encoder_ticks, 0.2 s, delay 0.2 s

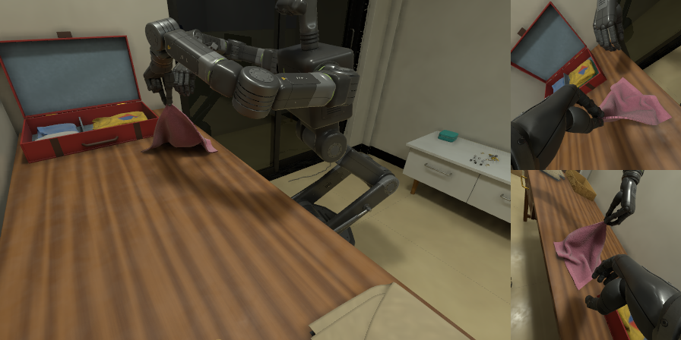R joints 108 68 -82 110 111 -63 -19, 477 -222 172, 5 9 -100, 50 86 10, 36, tips 15 21 124, 21 73 125, 4 72 125, -12 73 122, -27 75 109. L joints 106 23 -70 75 100 -80 -18, 569 24 210, -1 5 -100, -31 95 5, 0, tips 14 -37 126, 23 -49 125, 7 -53 127, -10 -43 56, -22 -42 51. Torso joints 173. Base. Camera 577 960 471, -27 -82 -51, -95 31 0
3276,2827,1118,3302,3313,1335,1834,36,15,21,124,21,73,125,4,72,125,-12,73,122,-27,75,109,3249,2306,1247,2906,3182,1141,1849,0,14,-37,126,23,-49,125,7,-53,127,-10,-43,56,-22,-42,51,173,0,0,2048

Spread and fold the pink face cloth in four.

3276,2827,1118,3302,3313,1335,1834,37,15,21,124,21,73,125,4,72,125,-13,73,122,-28,75,110,3251,2306,1250,2902,3184,1138,1850,0,16,-56,120,22,-44,123,6,-45,122,-10,-44,56,-22,-42,51,173,0,0,2048
